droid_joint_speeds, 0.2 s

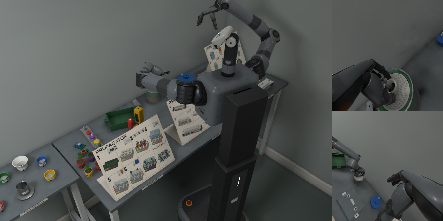R joints 77 78 -32 108 97 -89 22, 552 -209 570, 0 0 -100, 87 50 0, 96, tips 17 -13 122, 29 106 123, 6 107 125, -18 107 121. L joints 74 40 -87 59 -118 41 -122, 713 109 107, 2 -7 -100, -100 -8 -2, 22, tips 17 -19 124, 26 -70 125, 6 -45 64, -14 -43 56. Torso joints 794. Base. Camera -930 844 1366, 69 -35 -64, -46 -89 -1

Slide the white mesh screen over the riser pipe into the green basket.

[0.00, 0.00, 0.00, 0.00, 0.00, 0.00, 0.00, 0.00, 0.000, 0.000, 0.000, 0.000, 0.000, 0.000, 0.000, 0.000, 0.000, 0.000, 0.000, 0.000, -0.09, -0.12, -0.02, -0.17, -0.04, -0.11, -0.01, 0.94, 0.000, 0.000, 0.000, 0.000, 0.000, 0.000, 0.000, 0.000, 0.000, 0.000, 0.000, 0.000, 0.000, 0.000, 0.000, 0.00]
